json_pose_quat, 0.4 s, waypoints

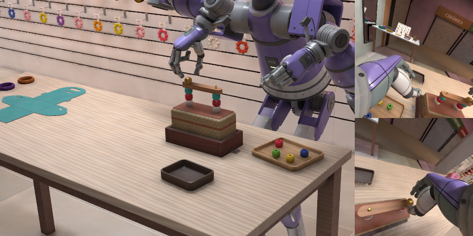R 539 8 220, 0 0 -100, 79 -61 0, 32, tips 15 23 124, 23 70 125, 6 70 125, -10 40 66. L 513 259 226, 30 -76 -57, -93 -37 0, 22, tips 15 -21 125, 15 -73 125, 6 -44 74, -10 -40 66. Base. Camera 1856 1077 736, -71 -60 -36, -63 77 -5
{"right": {"position": [0.539, 0.008, 0.220], "rotation": [0.002, -0.898, -0.441, 0.000], "gripper": 0.032, "thumb": [0.015, 0.023, 0.124], "index": [0.023, 0.070, 0.125], "middle": [0.006, 0.070, 0.125], "ring": [-0.010, 0.040, 0.066]}, "left": {"position": [0.513, 0.259, 0.226], "rotation": [0.260, 0.734, -0.497, 0.382], "gripper": 0.022, "thumb": [0.015, -0.021, 0.125], "index": [0.015, -0.073, 0.125], "middle": [0.006, -0.044, 0.074], "ring": [-0.010, -0.040, 0.066]}, "base": [0.000, 0.000, 0.000]}

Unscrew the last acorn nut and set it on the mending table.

{"right": {"position": [0.539, 0.008, 0.205], "gripper": 0.031, "thumb": [0.015, 0.024, 0.124], "index": [0.024, 0.069, 0.125], "middle": [0.006, 0.069, 0.125], "ring": [-0.010, 0.041, 0.065]}, "left": {"middle": [0.006, -0.043, 0.073]}}
